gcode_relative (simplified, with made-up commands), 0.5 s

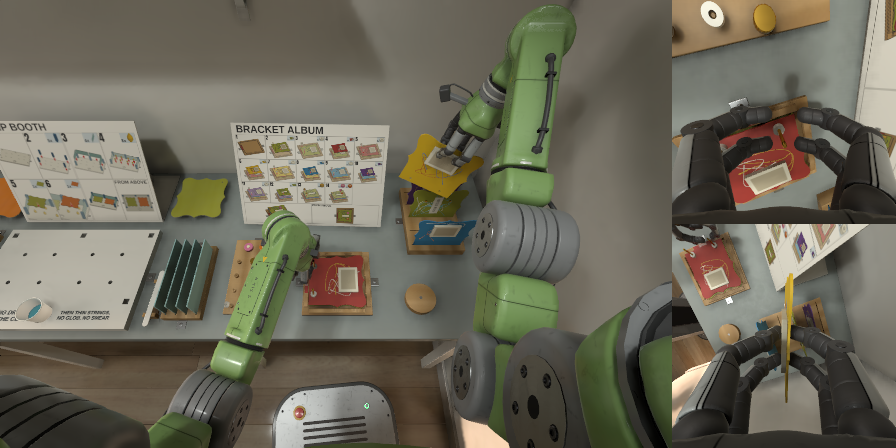R 571 -297 319, 9 20 -98, 92 -39 0, 2, tips 18 -7 146, 18 11 146, -18 9 146, -18 -9 146. L 477 40 44, 24 -9 -97, 91 -32 26, 24, tips 18 20 131, 18 -20 131, -18 -20 130, -18 20 131. Base. Head -5 57. Camera 103 -7 797, 54 -5 -84, -9 -100 0

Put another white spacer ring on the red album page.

T1 G91 G1 X0.4 Y-0.4 Z-0.3 A0.0 B0.0 C0.0 S0.0
T2 G91 G1 X-4.1 Y1.3 Z40.9 A9.9 B10.6 C7.6 S23.8
